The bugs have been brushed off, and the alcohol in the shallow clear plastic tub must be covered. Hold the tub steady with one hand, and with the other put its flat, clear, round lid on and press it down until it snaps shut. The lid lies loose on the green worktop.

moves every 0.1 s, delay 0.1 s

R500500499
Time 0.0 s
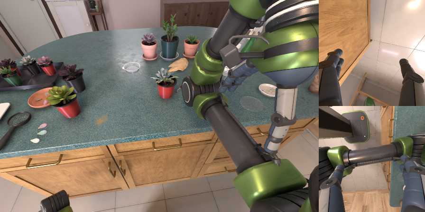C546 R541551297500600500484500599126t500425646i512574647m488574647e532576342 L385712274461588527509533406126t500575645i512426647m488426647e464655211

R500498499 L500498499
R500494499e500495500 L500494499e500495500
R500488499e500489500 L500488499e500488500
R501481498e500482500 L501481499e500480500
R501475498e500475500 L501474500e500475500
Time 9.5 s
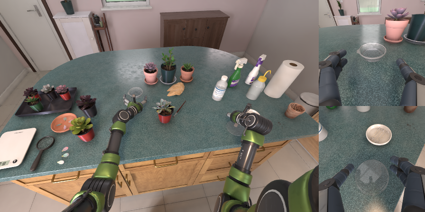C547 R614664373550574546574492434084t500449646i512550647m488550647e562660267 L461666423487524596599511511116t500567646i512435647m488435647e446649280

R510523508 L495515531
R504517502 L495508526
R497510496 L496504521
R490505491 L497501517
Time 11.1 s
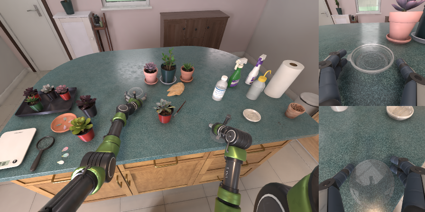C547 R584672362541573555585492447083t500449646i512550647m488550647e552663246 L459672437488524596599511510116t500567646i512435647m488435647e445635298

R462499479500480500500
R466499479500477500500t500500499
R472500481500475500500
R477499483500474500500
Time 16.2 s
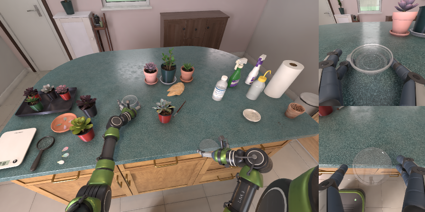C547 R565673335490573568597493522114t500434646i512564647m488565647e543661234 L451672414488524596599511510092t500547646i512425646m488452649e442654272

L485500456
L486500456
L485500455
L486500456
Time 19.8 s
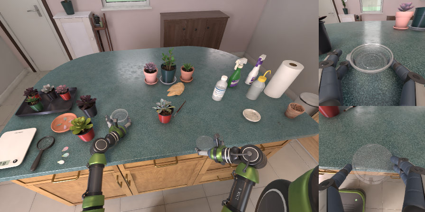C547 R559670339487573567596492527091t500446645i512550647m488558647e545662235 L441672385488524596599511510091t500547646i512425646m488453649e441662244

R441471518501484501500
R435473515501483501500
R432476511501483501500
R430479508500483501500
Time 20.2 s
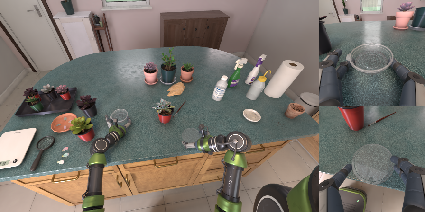C547 R537660345474572564589492545091t500446645i512550647m488558647e552663245 L441672385488524596599511510091t500547646i512425646m488453649e441662244

R430482506500482500500
R429484505500482500500
R429485504500482500500
R428484503500483501500
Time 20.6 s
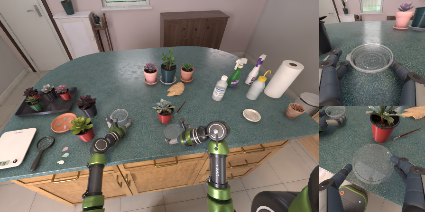C547 R514655347462572558579492561091t500446645i512550647m488558647e552662255 L441672385488524596599511510091t500547646i512425646m488453649e441662244

R429484504500483501500
R429483507500484501500
R431481513500485501500
R433479520501486501500
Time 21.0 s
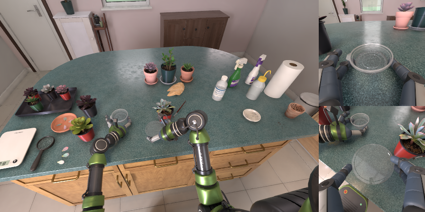C547 R494651349454572551569493572091t500446645i512550647m488558647e549661264 L441672385488524596599511510091t500547646i512425646m488453649e442662244

R439478529501487501500
R446479539501488501500
R455482548501489501500
R463487556501490501500
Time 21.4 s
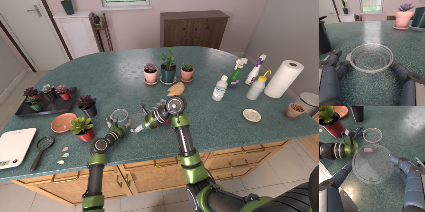C547 R473644361446572544556492582091t500446645i512550647m488558647e538653286 L441672385488524596599511510091t500547646i512425646m488453649e442662243

R471494558500490501500
R478502556500490500500
R482510551500489500500
R483516544501488500500
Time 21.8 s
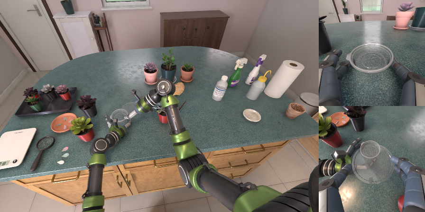C547 R464643379441572537546493588091t500446645i512550647m488558647e532642302 L442672385488524596599511510091t500547646i512425646m488453649e442662243

R481522535501487500500
R478526526501486500500
R475528517501485500500
R471529508501484500500
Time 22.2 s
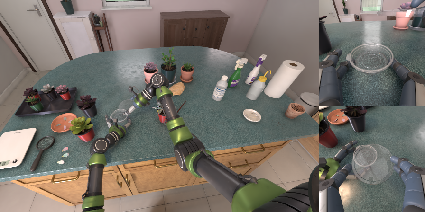C547 R457651389436571528532493594091t500446645i512550647m488558647e528633312 L442672384488524596599511510091t500547646i512425646m488453649e442662243

R470528500500484500500
R472525494500485500500
R477520491500487500500
R482515490500490500500
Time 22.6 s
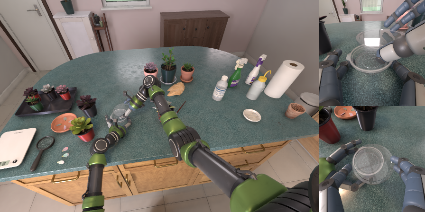C547 R449659389432571517517493598091t500446645i512550647m488558647e524626316 L442672384488524596599511510091t500547646i512425646m488453649e442662243

R488510491500493500500
hold
hold
hold
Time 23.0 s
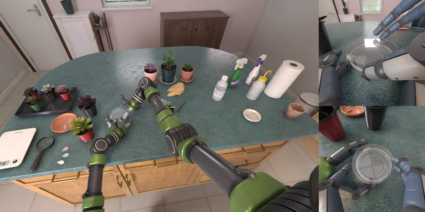C547 R445663386431571512510493599091t500446645i512550647m488558647e521622318 L442672384488524596599511510091t500547646i512425646m488453649e442662243

hold
hold
hold
hold
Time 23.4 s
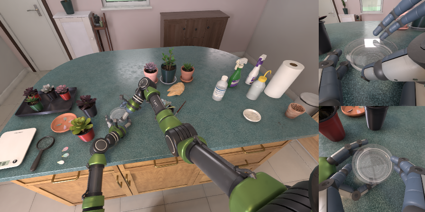C547 R445663386431571512510493599091t500446645i512550647m488558647e521622318 L442672384488524596599511510091t500547646i512425646m488453649e442662243

R501498499
hold
hold
R501501500
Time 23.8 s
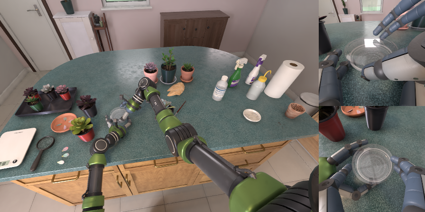C547 R445662386431571512510493599091t500446645i512550647m488558647e521622318 L442672384488524596599511510091t500547646i512425646m488453649e442662243

R501504501
R501507502
R501509501
R501510500
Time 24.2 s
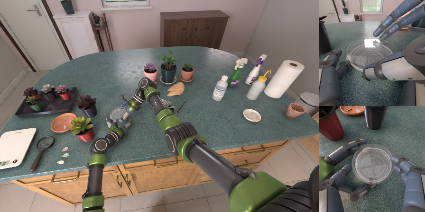C547 R445664387431571512510493599091t500446645i512550647m488558647e521620319 L442672384488524596599511510091t500547646i512425646m488453649e442662243

R501509499
R501506499501500500500
hold
hold
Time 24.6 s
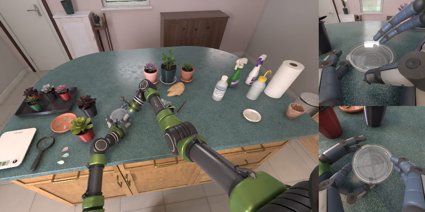C547 R445667387431571512510492599090t500446645i512550647m488557647e521620319 L442672384488524596599511510091t500547646i512425646m488453649e442662243

Rt500506500i500498500m500491500
L501499499
hold
Rt500502501i500499500m500496501
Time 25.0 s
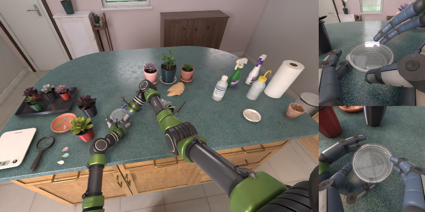C547 R445667387431571512510492599089t500447645i512549647m488557646e521621319 L442672384488524596599511510091t500547646i512425646m488453649e442662243

Rt500499500i500501500m500500501 Li500498499
Rt500498500i500503500m500501500
Rt500497500i500505500m500502500
Rt500496500i500506500m500503500
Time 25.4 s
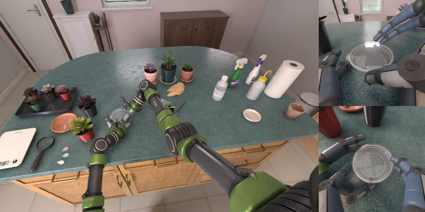C547 R445667387431571512510492599093t500444645i512551647m488559646e521621319 L442672384488524596599511510092t500547646i512423645m488453649e442662243

Rt500496500i500505500m500504500
Rt500496500i500505500m500502500
Rt500498500i500504500m500499500
R501496499m500497500
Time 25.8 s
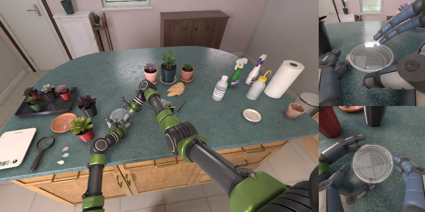C547 R445667387431571512510492599102t500440645i512557647m488562647e521621319 L442672384488524596599511510092t500547646i512423645m488453649e442662243

R501491499501499500500
R499486499501499499500i500501499
R497484500502498499500
R493485500502498498500
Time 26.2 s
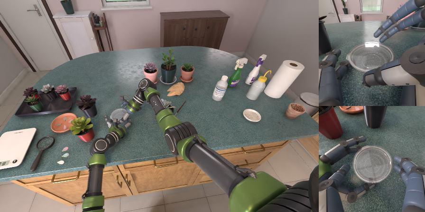C547 R445665387431572512509491599101t500440645i512558647m488559646e520620319 L442672384488524596599511510092t500547646i512423645m488453649e442662243

R490489501502498498500i500501500
R490493501
R493496501501499499500
hold
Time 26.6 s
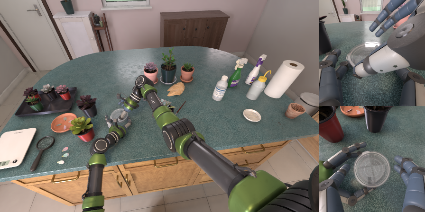C547 R442662388432573512507490599102t500440645i512559647m488559646e518617320 L442672384488524596599511510092t500547646i512423645m488453649e442662243

hold
hold
hold
R501500499t500509500i500491500m500491500
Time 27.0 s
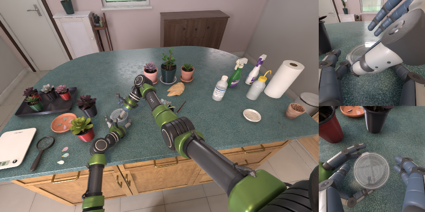C547 R441661388433573512506489599102t500440645i512559647m488559646e517615320 L442672384488524596599511510092t500547646i512423645m488453649e442662243

Rt500512500i500488500m500488500
R500501499t500512500i500488500m500488500
Rt500512500i500488500m500488500
R500501499t500503500i500498500m500497500
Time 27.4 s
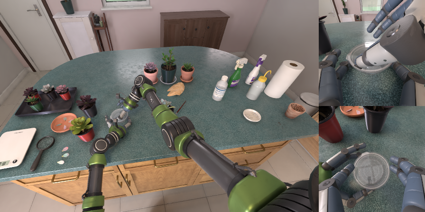C547 R441662388433573512506489599079t500452645i512548647m488548646e517615321 L442672384488524596599511510092t500547646i512423645m488453649e442662243

Rt500512499i500491500m500491500
R500501499t500504500i500495500m500495500
Rt500511499i500491499m500491499
R500501499t500499500i500498500m500499500
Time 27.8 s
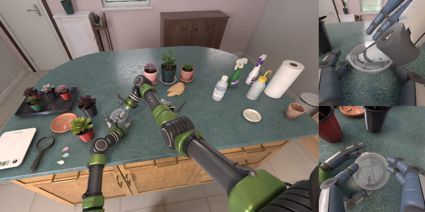C547 R441662388433573512506489599062t500461645i512540647m488540646e517615321 L442672384488524596599511510092t500547646i512423645m488453649e442662243

R500501499
R501504499
R501508499
R501511498
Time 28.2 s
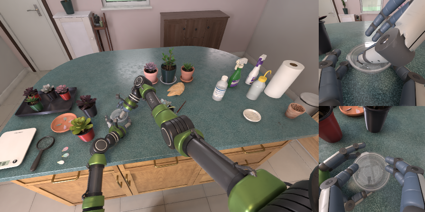C547 R441663389433573512506489599061t500460645i512538647m488539646e517614321 L442672384488524596599511510092t500547646i512423645m488453649e442662243

R501513498
R501516498t500500501
R501519498
R501520498
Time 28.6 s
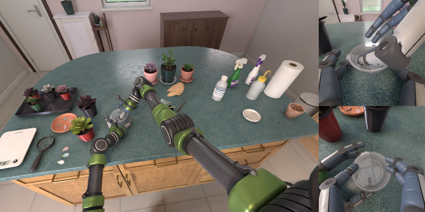C547 R440664389431572512506490599061t500461645i512539647m488540646e516612323 L441672385488524596599511510092t500547646i512423645m488452649e442662244

hold
Rm500499501 Lt500497500
hold
Rt500498502
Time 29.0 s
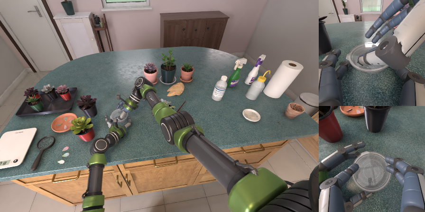C546 R440664390431571511506490599061t500461645i512539647m488540646e516610325 L441672385488524596599511510092t500546646i512423645m488452649e441662245

R501519498m500498501
R501515498
R501510498
R501505498
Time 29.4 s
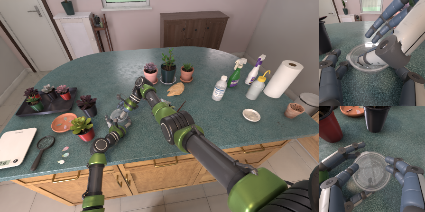C546 R440664390431572511506490599061t500460646i512539647m488539647e516611325 L441672386488524596599511510092t500546646i512423645m488452649e441662245

R501500498
R501495498t500498501
R501491498
R500490498
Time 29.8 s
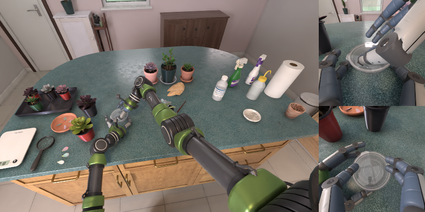C547 R441663389432573512506490599062t500459647i512539647m488538647e517613322 L442672385488524596599511510091t500546646i512423645m488452649e442662243

Rt500500499m500501499
hold
R501498498t500501499
hold
